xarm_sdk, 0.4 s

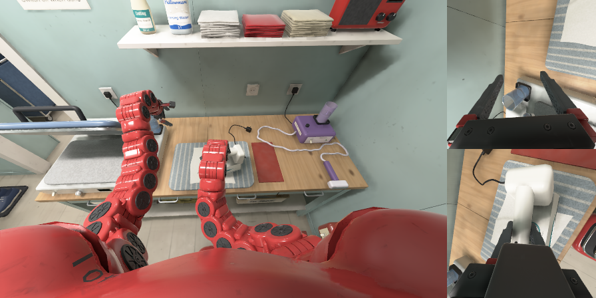R 603 -24 165, 45 -12 -88, -87 -26 -41, 33. L 790 266 277, 54 -8 -84, -83 -19 -52, 78. Camera 160 -2 822, 59 -3 -80, -4 -100 0
right.set_servo_cartesian([603.1, -24.0, 165.4, -155.2, -13.0, -79.1])
right.set_gripper_position(346)
left.set_servo_cartesian([790.3, 266.3, 277.1, -148.1, -9.4, -83.3])
left.set_gripper_position(824)

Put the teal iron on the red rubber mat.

right.set_servo_cartesian([624.6, -103.1, 166.5, -155.2, -14.0, -58.7])
right.set_gripper_position(5)
left.set_servo_cartesian([789.7, 266.2, 277.5, -148.1, -9.4, -83.2])
